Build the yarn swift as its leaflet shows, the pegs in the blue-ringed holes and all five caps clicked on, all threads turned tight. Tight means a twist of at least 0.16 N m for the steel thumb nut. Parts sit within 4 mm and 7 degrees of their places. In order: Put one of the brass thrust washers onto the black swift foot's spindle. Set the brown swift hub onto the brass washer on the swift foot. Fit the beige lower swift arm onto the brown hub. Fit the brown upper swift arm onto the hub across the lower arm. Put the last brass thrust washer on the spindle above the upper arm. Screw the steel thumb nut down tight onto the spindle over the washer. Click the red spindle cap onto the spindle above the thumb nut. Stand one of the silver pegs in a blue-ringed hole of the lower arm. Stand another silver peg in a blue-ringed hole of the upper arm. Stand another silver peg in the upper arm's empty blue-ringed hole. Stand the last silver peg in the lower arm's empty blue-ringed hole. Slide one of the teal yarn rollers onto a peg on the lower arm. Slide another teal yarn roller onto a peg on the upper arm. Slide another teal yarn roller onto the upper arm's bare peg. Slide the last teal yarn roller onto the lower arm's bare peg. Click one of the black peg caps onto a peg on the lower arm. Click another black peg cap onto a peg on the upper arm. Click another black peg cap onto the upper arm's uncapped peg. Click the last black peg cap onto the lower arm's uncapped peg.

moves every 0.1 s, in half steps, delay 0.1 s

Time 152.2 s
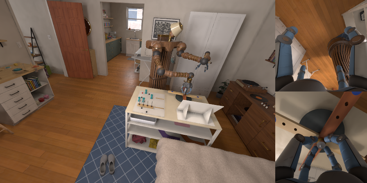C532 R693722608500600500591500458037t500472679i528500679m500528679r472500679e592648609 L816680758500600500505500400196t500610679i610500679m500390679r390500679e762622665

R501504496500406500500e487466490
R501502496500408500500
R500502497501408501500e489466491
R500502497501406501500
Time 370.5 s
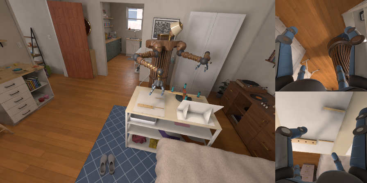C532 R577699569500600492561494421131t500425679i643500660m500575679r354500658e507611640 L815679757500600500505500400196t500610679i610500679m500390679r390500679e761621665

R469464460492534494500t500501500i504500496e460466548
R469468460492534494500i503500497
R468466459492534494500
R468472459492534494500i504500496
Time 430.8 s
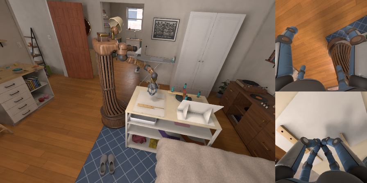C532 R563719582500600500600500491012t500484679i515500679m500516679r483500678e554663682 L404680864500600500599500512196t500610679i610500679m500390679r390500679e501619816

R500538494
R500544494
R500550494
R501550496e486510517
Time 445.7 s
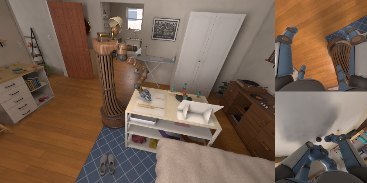C532 R561738581572570498570428498000t500519648i529500679m500477612r470500679e549675677 L404680864500600500599500512196t500610679i610500679m500390679r390500679e501619816

R503514500t500508490
R501514499
R501514499
R501516499t500509488
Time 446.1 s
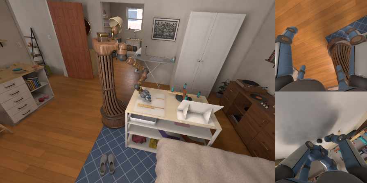C532 R561740581572570498570428498000t500518649i529500679m500476612r470500679e548675677 L404680864500600500599500512196t500610679i610500679m500390679r390500679e501619816

R501516499t500509487
R501514499
R504510499t500508490
R504508499t500508490
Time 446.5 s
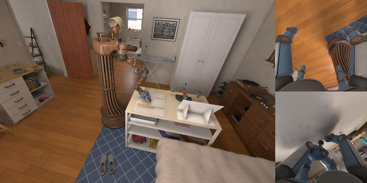C532 R561742581572570498570428498000t500519647i529500679m500477612r470500679e548676676 L404680864500600500599500512196t500610679i610500679m500390679r390500679e501619816

hold
R501506499
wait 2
Ri496500500r504500500
hold
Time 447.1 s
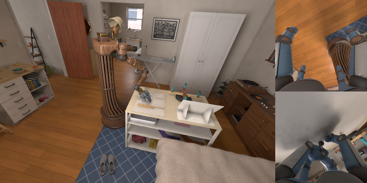C532 R561743581572570498570428498000t500518649i529500679m500476611r471500679e548676677 L404680864500600500599500512196t500610679i610500679m500390679r390500679e501619816

Rt500509487i496500500r504500500
Rt500508488i496500500r504500500
Rt500508490i496500500r504500500
Rt500508490i496500500r504500500
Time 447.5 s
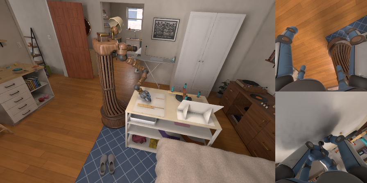C532 R561743581572570498570428498000t500519646i524500679m500476612r476500679e548676677 L404680864500600500599500512196t500610679i610500679m500390679r390500679e501619816

Ri496500500r504500500
Ri496500500r504500500
Ri496500500r504500500
Rt500508490i496500500r504500500
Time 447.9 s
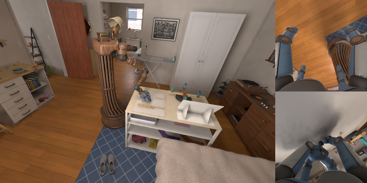C532 R561743581572570498570428498000t500518648i519500680m500476611r481500679e548676677 L404680864500600500599500512196t500610679i610500679m500390679r390500679e501619816

Rt500508489i496500500r504500500
Rt500508490i496500500r504500500
Rt500508490
Ri496500499r504500500
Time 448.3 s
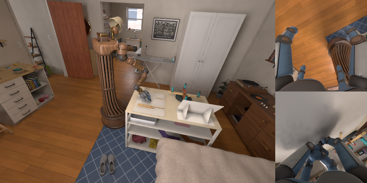C532 R561743581572570498570428498000t500519646i517500681m500477612r483500680e548676677 L404680864500600500599500512196t500610679i610500679m500390679r390500679e501619816

Ri494501498
Rt500508490m500498500r505499499
Ri495500498r507499497
Ri496499498
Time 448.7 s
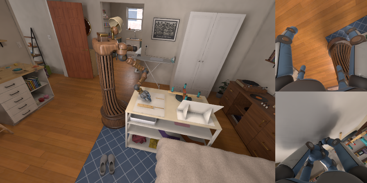C532 R561743581572570498570428498000t500519647i516501681m500477612r483500681e548676676 L404680864500600500599500512196t500610679i610500679m500390679r390500679e501619816

hold
hold
hold
hold
hold
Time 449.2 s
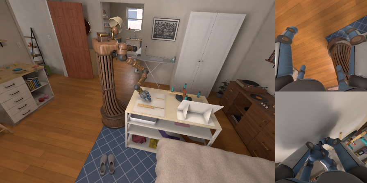C532 R561743581572570498570428498000t500519647i516501681m500477611r484500681e548676676 L404680864500600500599500512196t500610679i610500679m500390679r390500679e501619816

hold
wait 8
R504504499
R504494499500500503500
R504482499500500508500e507482516
